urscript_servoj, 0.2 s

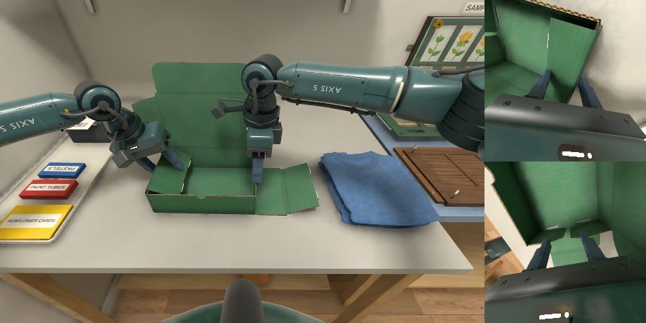R joints 95 17 -95 82 -81 87 -23, 484 -32 81, -5 2 -100, 100 -3 -5, 58. L joints 89 52 -92 100 -84 67 -134, 502 184 61, 15 -34 -93, 2 94 -34, 55. Torso joints 280. Base. Head 0 42. Camera 111 0 435, 74 0 -67, 0 -100 0
servoj([1.6666, 0.2918, -1.6665, 1.4373, -1.4203, 1.5221, -0.4064]) # right
rq_move(120) # right
servoj([1.5459, 0.9109, -1.6065, 1.7381, -1.4614, 1.1625, -2.3394]) # left
rq_move(128) # left
set_torso([0.280])
set_base([0.000, 0.000, 0.0000])
set_head([0.0013, 0.7340])

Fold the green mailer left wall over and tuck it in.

servoj([1.6516, 0.2870, -1.6758, 1.4255, -1.4223, 1.5173, -0.4154]) # right
rq_move(116) # right
servoj([1.5805, 0.8536, -1.6638, 1.7533, -1.5892, 1.2320, -2.2498]) # left
rq_move(152) # left
set_base([0.000, 0.000, -0.0004])
